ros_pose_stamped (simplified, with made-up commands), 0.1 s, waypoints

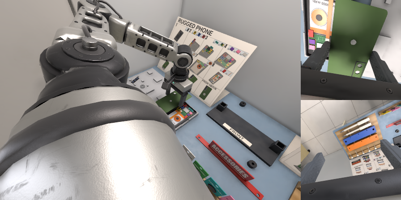R 273 -297 521, 0 0 -100, 0 100 0, 110. L 329 389 67, 0 0 -100, -21 98 0, 77. Base. Head 66 49. Camera 71 71 508, 26 60 -76, 92 -40 0
right_pose: {position: {x: 0.2731, y: -0.2967, z: 0.5211}, orientation: {x: 0.000, y: 1.000, z: 0.000, w: 0.000}}
right_gripper: {position: 0.1100}
left_pose: {position: {x: 0.3294, y: 0.3889, z: 0.0668}, orientation: {x: -0.106, y: 0.994, z: 0.000, w: 0.002}}
left_gripper: {position: 0.0775}
base: {forward: 0.0000, left: 0.0000, turn_left: 0.000}
head: {pan: 1.158, tilt: 0.857}

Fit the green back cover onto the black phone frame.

right_pose: {position: {x: 0.2733, y: -0.2965, z: 0.5211}, orientation: {x: 0.000, y: 1.000, z: 0.000, w: 0.000}}
left_pose: {position: {x: 0.3214, y: 0.3350, z: 0.0500}, orientation: {x: -0.108, y: 0.994, z: -0.001, w: 0.002}}
left_gripper: {position: 0.0755}
base: {forward: 0.0006, left: 0.0000, turn_left: 0.000}
head: {pan: 1.156, tilt: 0.856}
